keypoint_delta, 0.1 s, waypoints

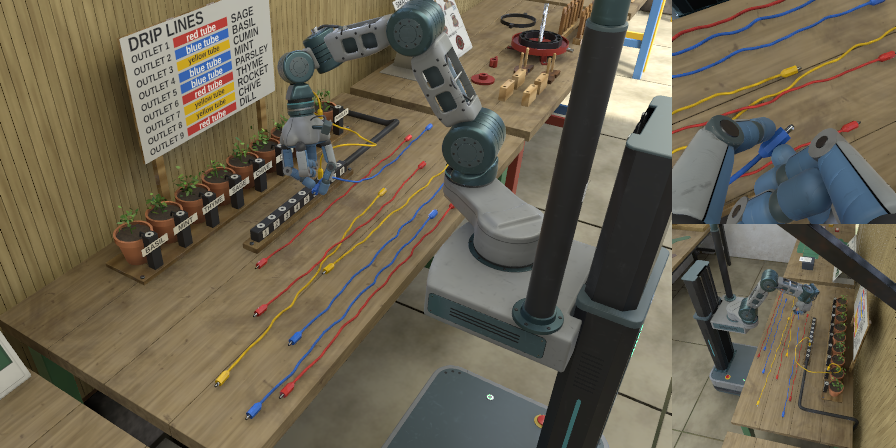R -63 757 1214, 11 93 -35, -97 17 14, 4, tips 0 -24 162, -17 0 123, 0 -1 145, 23 0 94. Base. Camera 916, -1 58 82, 100 1 0

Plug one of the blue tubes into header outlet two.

R506475488477520566485512557t500507497i494500491m500495496r501500504 B500500500
